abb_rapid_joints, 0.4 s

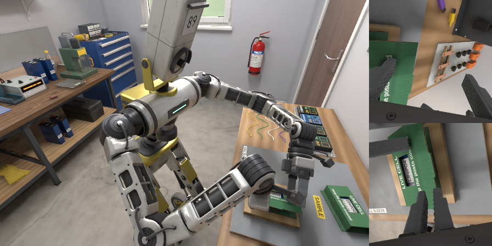R joints 56 22 -41 101 -111 100 -137, 464 -38 123, 10 45 -89, 30 -87 -40, 10. L joints 69 31 -66 89 -91 57 67, 541 6 127, 24 -70 -67, 22 -63 75, 95. Torso joints 323. Base. Camera 508 -459 646, -52 64 -56, 79 62 -2
T_ROB_R: MoveAbsJ [55.9,21.5,-41.3,100.7,-110.9,99.6,-137.1], vmax, fine, tool0;
T_ROB_R: g_MoveTo 10.0;
T_ROB_L: MoveAbsJ [69.4,31.5,-65.6,88.5,-90.8,57.0,66.9], vmax, fine, tool0;
T_ROB_L: g_MoveTo 94.8;
Set_torso [322.8];
Set_base [0.0,0.0,0.0];

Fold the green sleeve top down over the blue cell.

T_ROB_R: MoveAbsJ [71.5,15.1,-66.0,101.9,-115.9,101.6,-122.0], vmax, fine, tool0;
T_ROB_R: g_MoveTo 90.0;
T_ROB_L: MoveAbsJ [68.8,31.6,-66.0,88.4,-91.2,56.4,66.8], vmax, fine, tool0;
T_ROB_L: g_MoveTo 95.8;
Set_base [0.1,0.0,0.0];
